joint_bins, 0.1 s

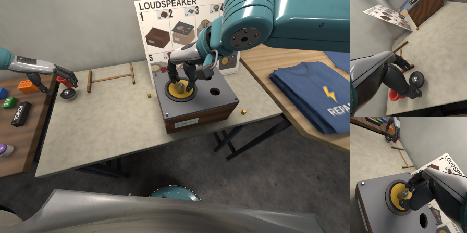R joints 116 28 -91 116 75 -61 44, 486 8 144, 0 0 -100, 65 76 0, 38, tips 15 20 124, 21 73 125, 4 72 126. L joints 77 80 -62 80 118 -70 -62, 510 475 60, -1 0 -100, -57 82 0, 74, tips 15 -2 125, 21 -91 125, 4 -91 125. Torso joints 168. Base. Camera 199 6 423, 51 4 -86, 8 -100 0

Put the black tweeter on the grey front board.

131 140 131 135 131 124 130 92 128 128 128 128 128 128 128 128 128 128 128 128 128 128 128 128 197 128 128 128 128 128 128 128 128 128 128 128 128 128
